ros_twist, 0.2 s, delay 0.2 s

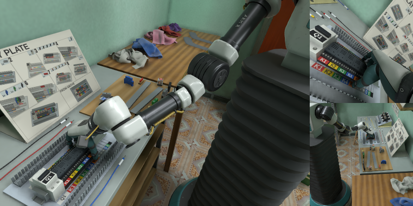R 583 -329 805, 1 -2 -100, 51 -86 2, 56, tips 14 -2 125, 15 91 126, 6 45 63, -10 43 56, -22 42 51. Base. Camera 707 122 1322, -55 -61 -57, -78 61 11

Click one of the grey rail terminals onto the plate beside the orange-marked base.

twist: {linear: {x: -0.091, y: -0.042, z: 0.109}, angular: {x: 0.02, y: 0.02, z: 0.61}}
gripper: {position: 0.059}
thumb: {thumb_x: 0.005, thumb_y: -0.011, thumb_z: 0.000}
index: {index_x: 0.000, index_y: 0.020, index_z: 0.000}
middle: {middle_x: 0.000, middle_y: -0.009, middle_z: 0.026}
ring: {ring_x: 0.001, ring_y: -0.007, ring_z: 0.025}
little: {little_x: -0.004, little_y: 0.002, little_z: 0.009}
cmd_vel: {linear: {x: 0.000, y: 0.000}, angular: {z: 0.00}}
